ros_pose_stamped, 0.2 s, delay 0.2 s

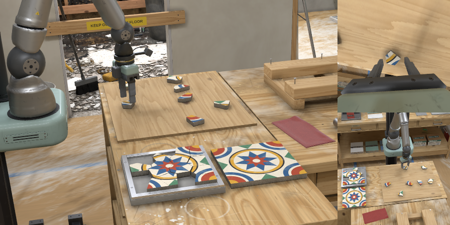R 351 74 49, 0 0 -100, 34 -94 0, 60. Base. Camera 200 -1729 723, 15 91 -38, 98 -18 -5
pose: {position: {x: 0.3515, y: 0.0740, z: 0.0491}, orientation: {x: 0.985, y: 0.172, z: 0.000, w: 0.000}}
gripper: {position: 0.0600}
base: {forward: 0.0000, left: 0.0000, turn_left: 0.000}

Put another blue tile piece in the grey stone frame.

pose: {position: {x: 0.3519, y: 0.0749, z: 0.0333}, orientation: {x: 0.984, y: 0.176, z: 0.000, w: 0.000}}
base: {forward: 0.0000, left: -0.0001, turn_left: 0.000}
